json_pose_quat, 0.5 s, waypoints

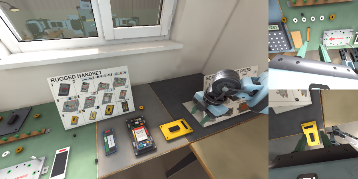R 434 -325 136, 0 0 -100, -97 -25 0, 48. L 266 635 174, 0 0 -100, -5 -100 0, 40. Base. Head -3 41. Camera 189 -4 539, 75 -4 -66, -5 -100 0
{"right": {"position": [0.434, -0.325, 0.136], "rotation": [0.002, -0.791, 0.612, 0.000], "gripper": 0.048}, "left": {"position": [0.266, 0.635, 0.174], "rotation": [0.002, 1.000, -0.026, 0.001], "gripper": 0.040}, "base": [0.000, 0.000, 0.000], "head": [-0.050, 0.720]}

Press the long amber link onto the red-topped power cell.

{"left": {"position": [0.252, 0.666, 0.071], "rotation": [-0.003, 1.000, 0.020, 0.000]}}
